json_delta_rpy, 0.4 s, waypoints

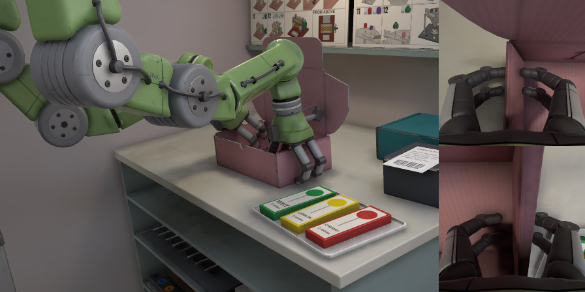R 520 -46 880, 6 -3 -100, 3 -100 3, 26, tips 18 -21 131, 18 21 131, -18 21 131, -18 -21 129. L 565 169 911, 58 3 -81, 2 -100 -2, 17, tips 18 19 128, 18 -14 127, -18 -21 128, -18 26 128. Base. Camera -110 -805 1273, 49 82 -29, 84 -53 -12

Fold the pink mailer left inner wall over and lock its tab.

{"right": {"position": {"x": -3.4, "y": -2.6, "z": -15.2}, "rotation": {"roll": -1.3, "pitch": 0.2, "yaw": -0.1}, "grip": 0.22, "thumb": {"thumb_x": 1.0, "thumb_y": -1.0, "thumb_z": 1.0}, "index": {"index_x": 0.0, "index_y": -0.2, "index_z": 0.0}, "middle": {"middle_x": 0.0, "middle_y": -0.2, "middle_z": -0.8}, "ring": {"ring_x": 0.0, "ring_y": -15.7, "ring_z": 9.9}}, "left": {"position": {"x": 7.3, "y": 1.5, "z": -5.3}, "rotation": {"roll": 0.6, "pitch": -4.5, "yaw": 0.0}, "grip": 0.00, "thumb": {"thumb_x": 0.0, "thumb_y": -3.1, "thumb_z": -1.1}, "index": {"index_x": 0.0, "index_y": 6.8, "index_z": -1.1}, "middle": {"middle_x": 0.0, "middle_y": 4.0, "middle_z": -1.2}, "ring": {"ring_x": 0.0, "ring_y": -10.7, "ring_z": -3.0}}, "base": {"forward": 0.0, "left": -0.1, "turn_left": 0.0}}
